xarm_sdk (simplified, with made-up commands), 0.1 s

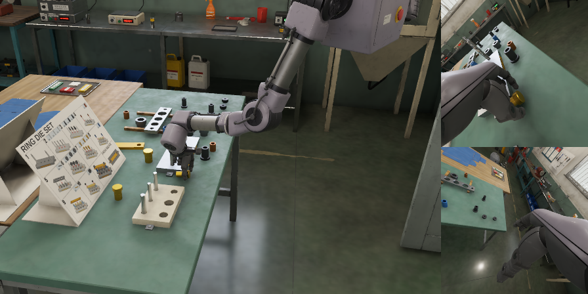R 449 -425 377, 0 0 -100, 100 0 0, 96, tips 15 -12 123, 26 105 124, 5 106 125, -16 106 122, -40 102 103. L 439 306 23, 0 0 -100, -51 86 0, 27, tips 15 -17 124, 23 -75 125, 5 -44 74, -11 -40 66, -27 -37 60. Base. Camera -495 1273 869, 55 -68 -48, -77 -63 2
right.set_servo_cartesian([449.4, -424.8, 376.5, -180.0, 0.0, 90.0])
right.set_gripper_position(850)
right.move_thumb(15.0, -12.0, 123.1)
right.move_index(25.9, 105.4, 124.4)
right.move_middle(5.0, 106.3, 125.3)
right.move_ring(-16.1, 106.2, 121.7)
right.move_little(-39.7, 102.0, 103.2)
left.set_servo_cartesian([438.9, 306.4, 22.7, 180.0, -0.3, -149.6])
left.set_gripper_position(239)
left.move_thumb(15.0, -17.5, 124.2)
left.move_index(23.0, -75.3, 125.4)
left.move_middle(5.0, -43.5, 74.3)
left.move_ring(-11.3, -40.1, 66.3)
left.move_little(-27.0, -37.5, 59.6)
base.move(0.0, 0.0, 0.0)

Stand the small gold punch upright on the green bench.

right.set_servo_cartesian([449.2, -424.9, 376.5, -180.0, 0.0, 90.0])
left.set_servo_cartesian([439.1, 306.5, 19.0, 179.9, -0.2, -149.6])
left.move_thumb(14.6, -16.7, 124.1)
left.move_index(23.1, -75.1, 125.4)
left.move_middle(5.0, -43.1, 74.3)
left.move_ring(-11.3, -40.4, 66.6)
left.move_little(-27.1, -36.8, 59.7)
base.move(0.0, 0.1, 0.0)
